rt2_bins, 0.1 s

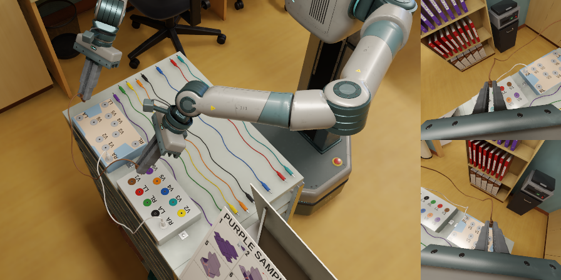R 853 -169 227, 58 14 -80, 36 -93 10, 10. L 847 143 228, 58 -14 -80, -35 -93 -10, 10. Base. Camera 1055 734 1241, -33 -45 -83, -81 59 0

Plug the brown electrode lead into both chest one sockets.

0 126 141 114 134 124 124 254 125 115 114 122 124 133 255 128 128 128
